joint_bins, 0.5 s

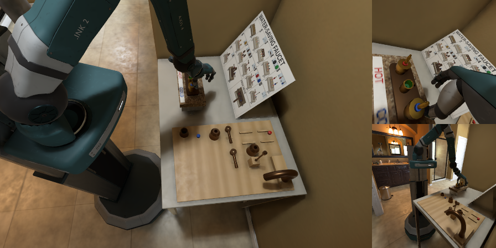R joints -54 46 120 -24 0, 347 417 124, 0 1 -100, 60 80 1, 57, tips 12 16 124, 24 88 125, 6 88 125. Torso joints 818. Base. Camera 408 -139 772, -10 46 -88, 97 26 2

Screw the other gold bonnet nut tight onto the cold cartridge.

122 124 141 118 102 185 131 127 129 128 128 128 128 128 128 128 128 128 128
